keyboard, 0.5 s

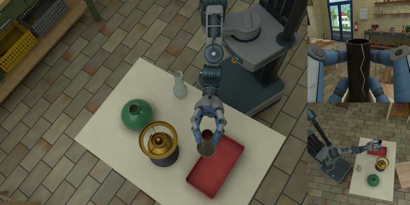R 37 999 309, -15 0 -99, -70 71 10, 58, tips 0 -38 157, 38 0 157, 0 39 157, -38 0 157. Camera 2143, -14 90 41, 99 15 0

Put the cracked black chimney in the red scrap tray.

> d38 f83 s10 q4 x15
